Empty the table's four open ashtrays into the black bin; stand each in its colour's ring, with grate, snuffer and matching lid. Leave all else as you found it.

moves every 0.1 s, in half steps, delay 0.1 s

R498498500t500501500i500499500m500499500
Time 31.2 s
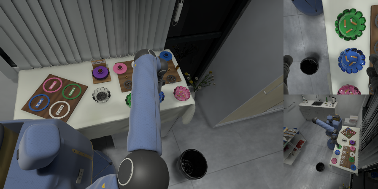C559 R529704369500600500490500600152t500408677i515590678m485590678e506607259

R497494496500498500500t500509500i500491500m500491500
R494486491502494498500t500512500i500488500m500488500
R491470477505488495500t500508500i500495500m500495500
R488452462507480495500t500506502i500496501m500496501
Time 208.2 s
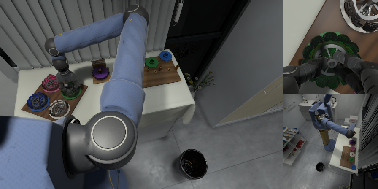C559 R397741402493600498402493481010t500482676i515515678m485515678e501616419

R497496496i500506500m500506500
Rt500496501
Ri500502500m500502500
R500490498t500497500i500504500m500503500
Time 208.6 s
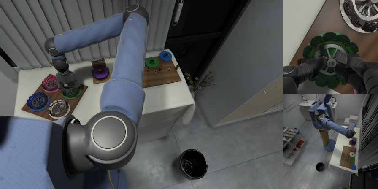C559 R397741402493600498402493481020t500478677i515520678m485520678e501616419

R500478498i500503500
R500456498
R500432498
R513426504500498500500e522446496
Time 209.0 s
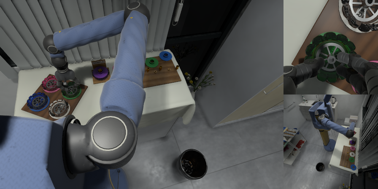C559 R397732402493600499402492481024t500476677i515523678m485523678e502611419

R533436512500496498500
R562458522500496498500
R590482533500494498500
R611496543502492498500e611490476
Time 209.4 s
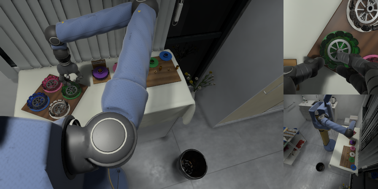C559 R409723406493600499403493478024t500476677i515523678m485523678e516603417

R619498546502490498500e616488469
R623498545502490498500e617490462
R623500545499492496500e614494459
R622496547501492496500e603492455
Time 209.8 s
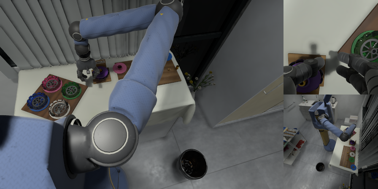C559 R435723416494600499405494471024t500476677i515523678m485523678e540601409

R622498547501490496500e602494451
R621498545502490498500e598496448
R624496547502492498500e591494447
R624498547501492496500e582498449
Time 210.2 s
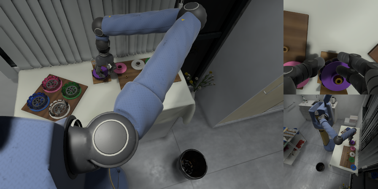C559 R462723426496600499407495464025t500476677i515523678m485523678e561599398

R624498547501490496500e581500445
R624498547502490498500e573498445
R621498545502492498500
R622496547501492496500
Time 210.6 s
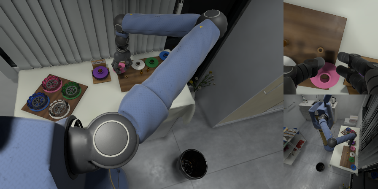C559 R489724437497600499409497458025t500476677i515523678m485523678e577598386

R621498545501492496500e550500455
R622496547501490496500
R622496547504490497500
R608496542504492497500
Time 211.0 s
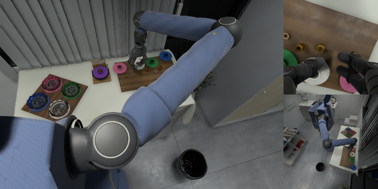C559 R515724447498600499412498452025t500476677i515523678m485523678e587599376

R594498532502494498500e524502475
R568496525501496496500
R542496516
R520496508502498498500
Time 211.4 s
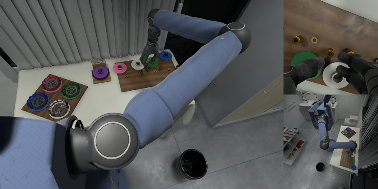C559 R531724453500600500414499449025t500476677i515523678m485523678e591599372

hold
hold
hold
hold
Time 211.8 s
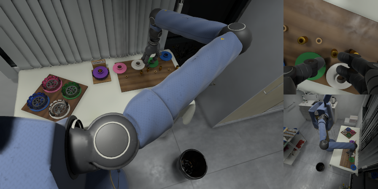C559 R532724453500600500414500448025t500476677i515523678m485523678e591599372

hold
R498494498
hold
hold
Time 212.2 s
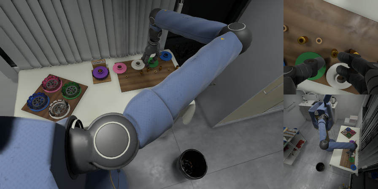C559 R532724453500600500414500448025t500476677i515523678m485523678e591599372

hold
R497496496500502500500
R497498496500508500500
R497498496500518500500
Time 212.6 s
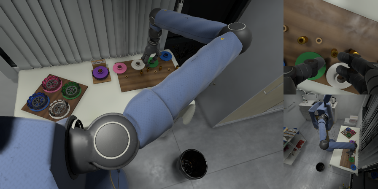C559 R532724453500600500413500450025t500476677i515523678m485523678e591599372

R497498496500536500500
R497500495500552500500
R496502493500562500500e502510500
R496500493500568500500e502510500
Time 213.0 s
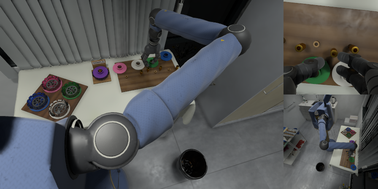C559 R531725453500600500402500482025t500476677i515523678m485523678e592601372

R495498493500572500500e502512500
R496502493500572500500e502516500
R496510493500564500500e502516500
R497520495500554500500e497518505
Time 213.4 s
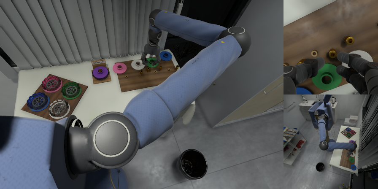C559 R531726452500600500405500532025t500476677i515523678m485523678e592603371

R497540495500536500500e495524507
R497552496500518500500e490530512
R497550496e494528509
R498534498e495516507
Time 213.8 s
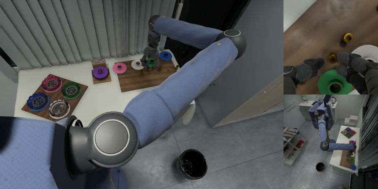C559 R531736451500600499413500548025t500476677i515523678m485523678e591607373

R499518496502500500500
hold
hold
R498496498
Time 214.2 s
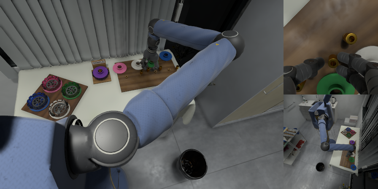C559 R531738451500600500413500549025t500476677i515523678m485523678e591608373

hold
Rt500505500i500495500m500496500
R499498496
R499500496t500505500i500495500m500496500
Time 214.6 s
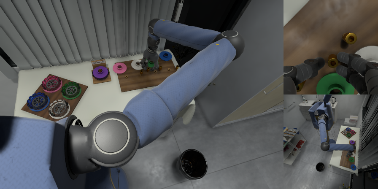C559 R531739451500600500413500548019t500479677i515520678m485520678e591608373

R499500496t500505500i500494500m500495500
R497500496t500505500i500495500
Rt500501500i500499500m500496500
Rt500501499i500498499m500499500
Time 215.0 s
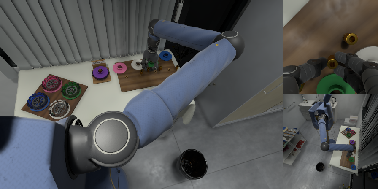C559 R531739451500600500413500548012t500482677i515517679m485517678e591609373

Rt500504498i500496498m500498499
Rt500508497i500493497m500496498
Rt500507498i500495498m500497499
Rt500506498
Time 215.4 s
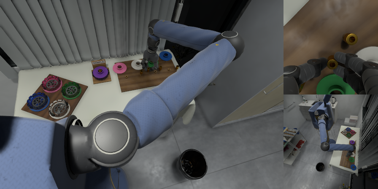C559 R531739451500600500413500548011t500483676i515516678m485516678e591609373

R500494498m500497499
R498482498
R497466496
R495438497
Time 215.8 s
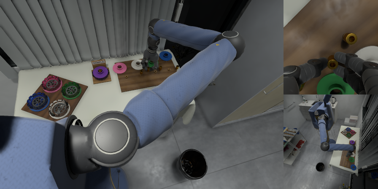C559 R531736451500600500413500549011t500483676i515516678m485516678e592608372

R491420494500498500500
R469426486500494500500i500494498m500496498e498472500
R444446476500490498500t500507497m500495498e490476510
R411470465500486498500t500508497i500493498e473484528
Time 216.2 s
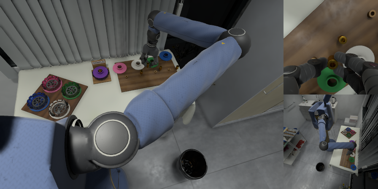C559 R525723449500600501411500545011t500483676i515516678m485516678e592602372

R389488455498482500500
R376494449498480500500
R371498446500478500500e449500551
R369498447500478500500e443496554
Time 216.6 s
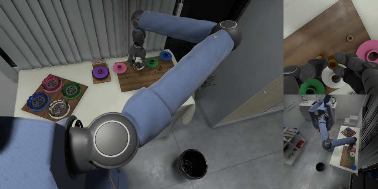C559 R500722439500600500405500532010t500483676i515516678m485516678e583601381

R369496445498480500500e434498558
R369496445498480500500e428502559
R367496447500478502500e422500558
R369496447500478502500e412484558
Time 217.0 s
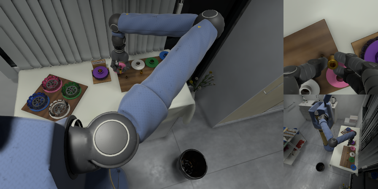C559 R473721429501600501401500517010t500483676i515516678m485516678e567600394

R369496445498478500500e396468561
R371494446498478500500e393474558
R369496445498478502500e394492552
R371498446500478502500e389504547
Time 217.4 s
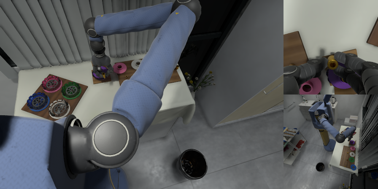C559 R446721418500600500400500501010t500483676i515516678m485516678e543594407

R371496446500478502500e386506543
R371494446500480500500e383506539
R369496445500480500500e376506535
R369500445498478500500e371508528
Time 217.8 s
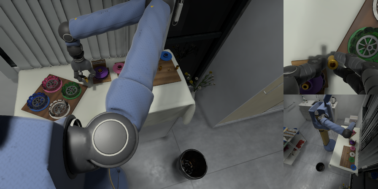C559 R418721407501600500401501486010t500483676i515516678m485516678e516595416

R369496447500478502500e369506520
R371496446500478502500e372508513
R371496444500478502500e373506507
R371496446500480502500e374508501
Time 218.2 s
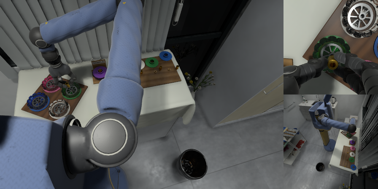C559 R391721396500600500405500470010t500483676i515516678m485516678e487595419

R369496447500478500500e368506494
R369496445500478500500e369508487
R375498447500480502500e373498478
R393496454500482502500e384468470
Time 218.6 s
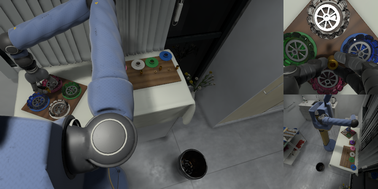C559 R364721386501600500410501456010t500484676i515516678m485516678e458595416

R413496462500486502500e407470472
R440496473500490502500e441486481
R464498483500494502500
R485498495
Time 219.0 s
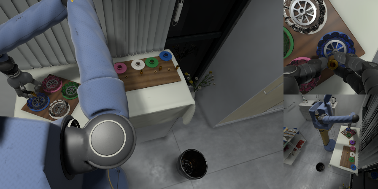C559 R350721380501600500414501449010t500484676i515516678m485516678e442591411

hold
hold
R502496498
hold
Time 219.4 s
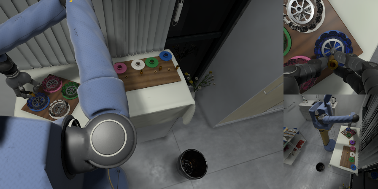C559 R349721380500600500414500448010t500484676i515516678m485516678e442591411

hold
R501498496
hold
R502498498
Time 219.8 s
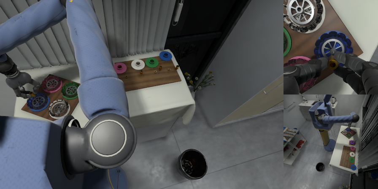C559 R350721380500600500414500448010t500484676i515516678m485516678e442591412

hold
hold
hold
R497506496498500500500
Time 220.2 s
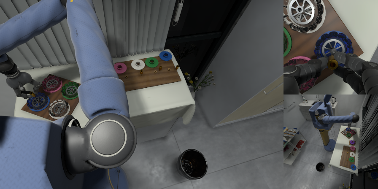C559 R350721380500600500414500448010t500484676i515516678m485516678e443591412

R497518495496500501500
R497532495495500503500
R497542495495500503500
R499540496
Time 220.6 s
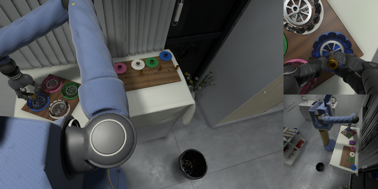C559 R349727379498600497414497448010t500484676i515516678m485516678e444597413

R499532494
R499522496
R497518496e498508500
R500514498e496508499
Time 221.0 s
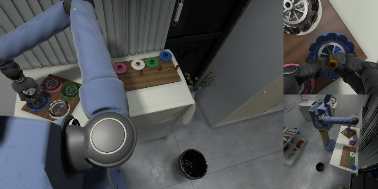C559 R349733379498600496414497449010t500484676i515516678m485516678e443601413

R500510498
R500504498
hold
hold
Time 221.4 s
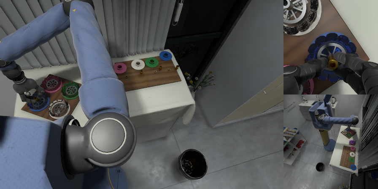C559 R349735379498600496414497449010t500484676i515516678m485516678e443602413

R498496498t500506498i500494498
Rt500503499i500497499m500498499
R500496498t500499500i500501500m500501500
R500496498t500498500i500502500m500502500
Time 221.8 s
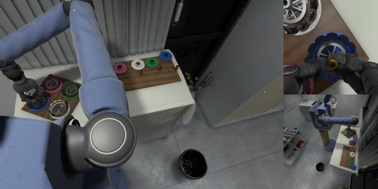C559 R349735379498600496414497449011t500483676i515517678m485517678e443602413

Rt500497500i500503500m500503500
Rt500496500i500504500m500504500
Rt500495500i500505500m500505500
R499490496
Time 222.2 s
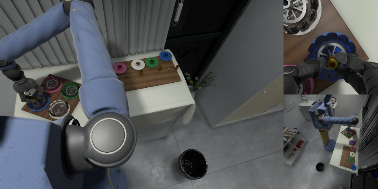C559 R349735379498600496414497449020t500478677i515521678m485521678e443602413

R499478496
R500454498
R504430499t500499500
R520424506e529448502
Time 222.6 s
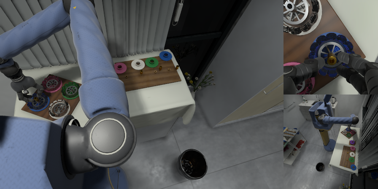C559 R350726379498600497414496448024t500476677i515523678m485523678e445596413

R542440514e551452508
R571464527
R600486539
R620498548e618488519
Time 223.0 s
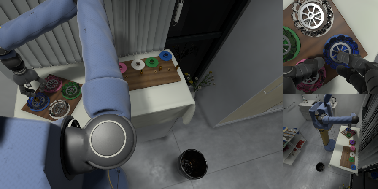C559 R363718384498600497414496449025t500475677i515523678m485523678e460589416

R626504550
R628504550502500498500
R628504550e631494504
R626502548e628492497
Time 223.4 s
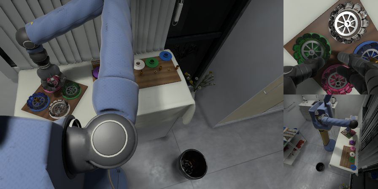C559 R391719395498600497414497449025t500475677i515523678m485523678e487587418

R626502548e631492490
R628504550502500498500e629496484
R628504550e630498478
R626502550e629502472
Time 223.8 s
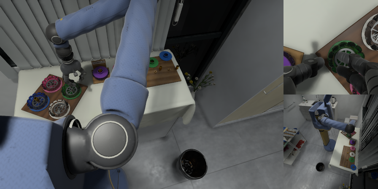C559 R418720406498600498414497448025t500475677i515523678m485523678e515585415

R628502550502500498500e622496466
R626502550
R626502550
R626502550502500498500e613502451
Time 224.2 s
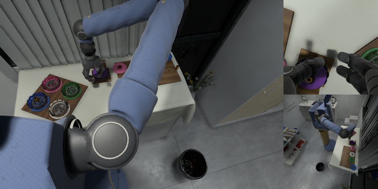C559 R445721417498600498414498448025t500475677i515523678m485523678e541585406

R628502550e604500449
R626500548e596506448
R628502548502500498500e595506444
R628504550
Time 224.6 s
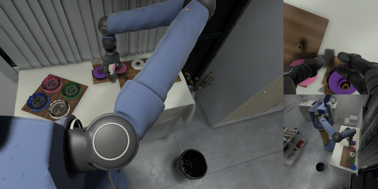C559 R473722427499600498415498448025t500475677i515523678m485523678e563586394

R626502550e590536441
R626500550e584542442
R626502548e573530445
R615502544504500497500e552512455
